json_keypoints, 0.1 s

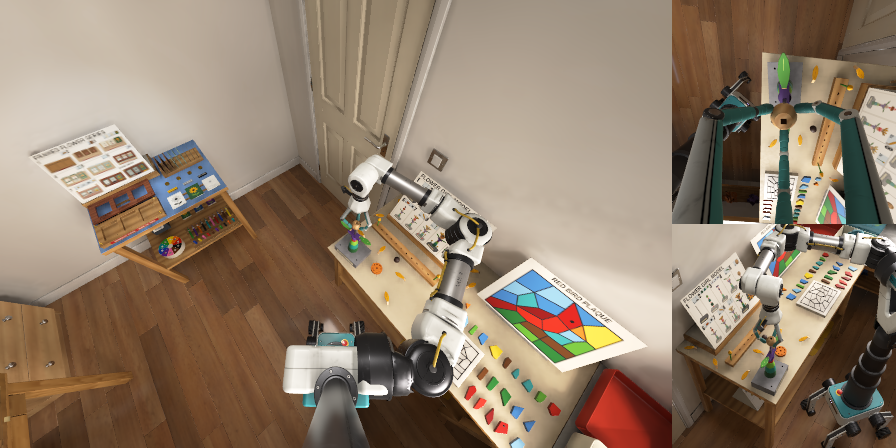R 533 -83 301, -2 -1 -100, 27 -96 0, 36, tips 0 -24 199, 21 12 199, -21 12 199. Base. Camera 53 -6 1153, 49 1 -87, 2 -100 0
{"arm": {"points": [535.3, -82.6, 421.2, 525.2, -56.4, 301.3, 540.1, -110.2, 301.2], "thumb": [0.0, -24.4, 198.5], "index": [20.7, 11.9, 198.7], "middle": [-21.2, 12.5, 198.7]}, "base": [0.0, 0.0, 0.000]}

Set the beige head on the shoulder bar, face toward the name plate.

{"arm": {"points": [535.7, -82.5, 408.0, 527.3, -63.6, 288.1, 538.3, -103.3, 288.1], "thumb": [0.0, -15.0, 196.1], "index": [8.5, 4.8, 195.2], "middle": [-8.0, 5.2, 195.1]}, "base": [0.0, -0.2, 0.000]}
